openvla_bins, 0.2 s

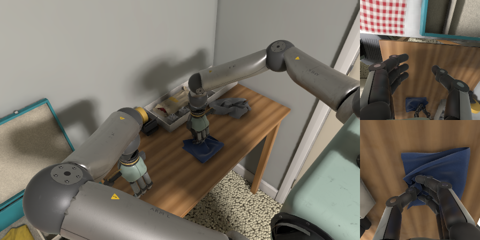R 78 82 1154, 5 73 68, 66 49 -57, 0, tips 0 -6 145, 23 0 145, 0 11 149, -23 0 145. L -153 214 869, -3 69 73, -71 -52 47, 49, tips 0 34 145, 23 -33 147, 0 -32 147, -23 -33 147. Base. Camera 886, -3 -72 -69

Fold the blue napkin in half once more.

128 128 128 130 125 128 0 128 122 131 128 132 129 128 132 129 128 132 129 128 128 128 128 128 128 100 128 128 128 128 128 128 128 128 128 128 128 128 128 128 128
